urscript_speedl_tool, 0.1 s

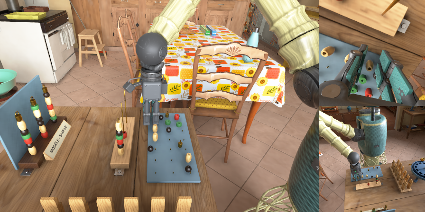R -15 398 551, 0 100 1, -12 -1 99, 28. Camera 427, 2 54 84, 100 -4 0

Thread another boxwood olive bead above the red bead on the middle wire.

speedl(in_tool([0.000, 0.000, 0.005, 0.00, 0.00, 0.00]), a=5)
rq_move(191)
